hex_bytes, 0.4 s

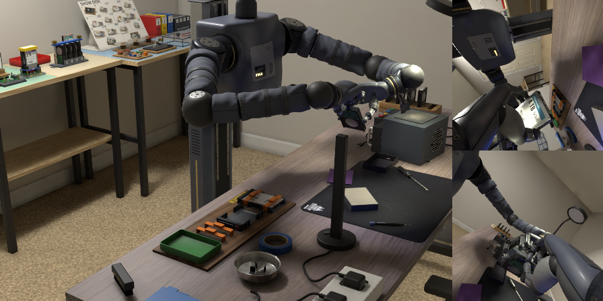R 343 543 1744, 35 79 50, 48 -61 63, 0, tips 18 37 107, 19 54 108, 6 44 74, -10 40 66, -22 39 60. L 369 579 1776, -53 45 -72, 81 1 -59, 63, tips 15 -8 125, 24 -86 126, 6 -87 125, -10 -43 56, -22 -42 51. Base. Camera 798, 0 36 93, 100 1 0

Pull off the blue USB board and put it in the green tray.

800800800800800800FFF82E94671683D7057218077FF7E08018007E180A8017D68008008008008008007F9800800800800800800800800800800800800800800800800800800
